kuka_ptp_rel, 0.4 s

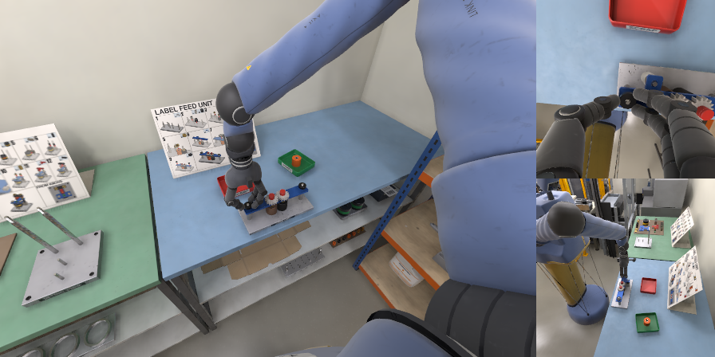R joints 121 26 -130 126 -54 9 -97, 599 -108 106, 0 0 -100, 18 -98 0, 19, tips 0 -21 176, 15 21 177, -15 21 178. Torso joints 704. Base. Camera 135 -31 674, 68 -23 -70, -32 -95 0

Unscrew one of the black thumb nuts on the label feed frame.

PTP_REL {A1 1.17, A2 -0.68, A3 -1.47, A4 0.29, A5 1.60, A6 0.27, A7 -29.80}
GRIP(4.4)
